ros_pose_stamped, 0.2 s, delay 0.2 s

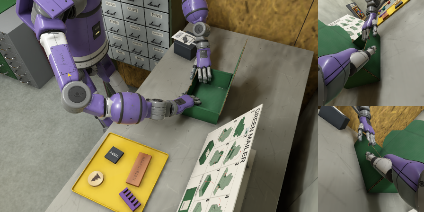R 515 -41 3, 19 30 -93, 36 87 35, 0, tips 64 95 80, 22 65 96, 5 67 101, -12 62 96. L 491 162 15, 20 -12 -97, -44 88 -20, 0, tips 64 -96 80, 23 -81 105, 5 -84 111, -13 -79 106. Base. Camera 799 -704 914, -35 53 -77, 87 50 -5
right_pose: {position: {x: 0.5153, y: -0.0411, z: 0.0032}, orientation: {x: 0.196, y: 0.964, z: 0.169, w: 0.064}}
right_gripper: {position: 0.0000}
right_thumb: {thumb_x: 0.0643, thumb_y: 0.0955, thumb_z: 0.0798}
right_index: {index_x: 0.0223, index_y: 0.0649, index_z: 0.0957}
right_middle: {middle_x: 0.0050, middle_y: 0.0671, middle_z: 0.1011}
right_ring: {ring_x: -0.0125, ring_y: 0.0622, ring_z: 0.0962}
left_pose: {position: {x: 0.4908, y: 0.1618, z: 0.0146}, orientation: {x: -0.235, y: 0.965, z: -0.082, w: 0.084}}
left_gripper: {position: 0.0000}
left_thumb: {thumb_x: 0.0641, thumb_y: -0.0958, thumb_z: 0.0800}
left_index: {index_x: 0.0227, index_y: -0.0809, index_z: 0.1051}
left_middle: {middle_x: 0.0050, middle_y: -0.0841, middle_z: 0.1109}
left_ring: {ring_x: -0.0129, ring_y: -0.0789, ring_z: 0.1058}
base: {forward: 0.0000, left: 0.0000, turn_left: 0.000}

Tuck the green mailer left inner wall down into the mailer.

right_pose: {position: {x: 0.5111, y: -0.0432, z: -0.0168}, orientation: {x: 0.198, y: 0.964, z: 0.169, w: 0.058}}
right_thumb: {thumb_x: 0.0582, thumb_y: 0.0979, thumb_z: 0.0801}
right_index: {index_x: 0.0223, index_y: 0.0650, index_z: 0.0958}
right_middle: {middle_x: 0.0050, middle_y: 0.0672, middle_z: 0.1012}
right_ring: {ring_x: -0.0117, ring_y: 0.0626, ring_z: 0.0967}
left_pose: {position: {x: 0.4928, y: 0.1642, z: 0.0001}, orientation: {x: -0.238, y: 0.965, z: -0.080, w: 0.081}}
left_index: {index_x: 0.0229, index_y: -0.0809, index_z: 0.1043}
left_middle: {middle_x: 0.0050, middle_y: -0.0840, middle_z: 0.1108}
left_ring: {ring_x: -0.0128, ring_y: -0.0753, ring_z: 0.1054}
